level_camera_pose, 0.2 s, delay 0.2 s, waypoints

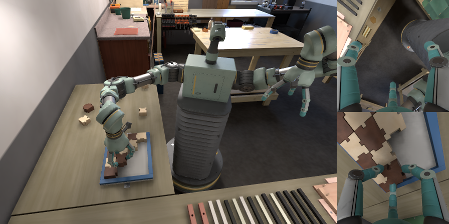R -190 639 448, -1 100 1, 61 2 -79, 47, tips 0 -31 147, 26 15 146, -28 17 147. L 491 412 576, 0 100 0, -98 0 21, 142, tips 0 82 147, 71 -41 147, -71 -41 147. Base. Camera 703, 2 64 76, 100 -3 0
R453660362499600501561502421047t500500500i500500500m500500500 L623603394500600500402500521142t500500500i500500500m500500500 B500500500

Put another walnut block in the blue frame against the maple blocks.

R452663362499600501561502421032t499514495i489493496m514488494 B500501501
